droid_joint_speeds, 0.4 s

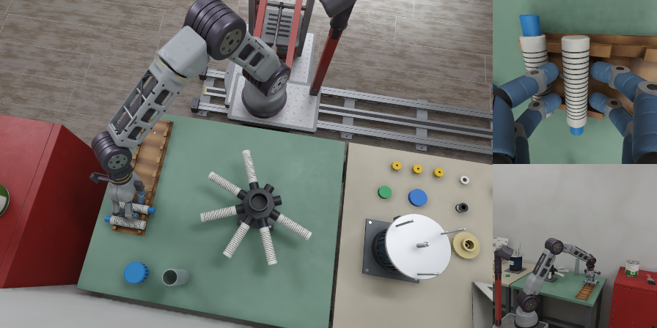R joints 36 21 96 17 46 133, 834 -321 790, 37 0 -93, -93 -1 -37, 31, tips 19 -23 146, 18 24 146, -18 23 146, -18 -24 146. Torso joints 99. Base. Camera 963 49 1804, -30 -6 -95, -17 98 0

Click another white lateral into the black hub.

[0.00, 0.00, 0.00, 0.00, 0.00, 0.00, 0.82, 0.000, 0.008, 0.001, 0.000, -0.011, 0.000, 0.000, -0.010, 0.000, 0.000, 0.011, 0.002, 0.000, 0.000, 0.000, 0.000]
